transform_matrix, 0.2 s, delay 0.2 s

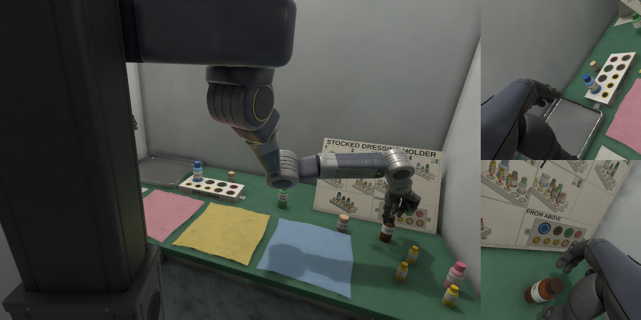R 284 -715 98, 0 0 -100, 57 -82 0, 56, tips 15 11 125, 23 82 125, 7 83 125, -10 40 66, -22 39 59. L 522 237 288, 15 -21 -97, -56 79 -26, 96, tips 15 12 123, 21 -106 124, 4 -106 125, -13 -107 122, -28 -104 102. Base. Camera -396 -202 541, 93 -2 -36, -1 -100 3
right matrix: 0.819 0.574 0.000 0.284 0.574 -0.819 -0.003 -0.715 -0.002 0.003 -1.000 0.098; gripper: 0.056; thumb: 0.015 0.011 0.125; index: 0.023 0.082 0.125; middle: 0.007 0.083 0.125; ring: -0.010 0.040 0.066; little: -0.022 0.039 0.059
left matrix: -0.818 -0.556 0.146 0.522 -0.575 0.790 -0.213 0.237 0.003 -0.258 -0.966 0.288; gripper: 0.096; thumb: 0.015 0.012 0.123; index: 0.021 -0.106 0.124; middle: 0.004 -0.106 0.125; ring: -0.013 -0.107 0.122; little: -0.028 -0.104 0.102
base: 0.000 0.000 0.000

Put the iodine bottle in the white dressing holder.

right matrix: 0.819 0.574 0.000 0.284 0.574 -0.819 -0.003 -0.715 -0.002 0.003 -1.000 0.062; thumb: 0.015 0.012 0.125; index: 0.024 0.082 0.126; ring: -0.010 0.040 0.065; little: -0.021 0.039 0.059
left matrix: -0.818 -0.556 0.146 0.522 -0.575 0.790 -0.213 0.236 0.003 -0.258 -0.966 0.288
